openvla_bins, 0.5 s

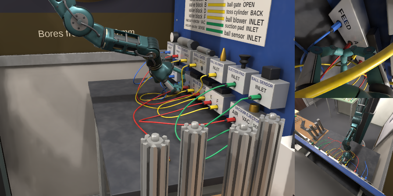R 141 -43 1106, 73 56 39, 53 -10 -84, 0, tips 0 -9 137, 5 3 134, -8 5 137. Base. Camera 375, 1 -94 -34

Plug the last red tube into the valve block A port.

135 127 130 128 128 128 21 128 129 127 127 127 127 128 128 127 128 128 128
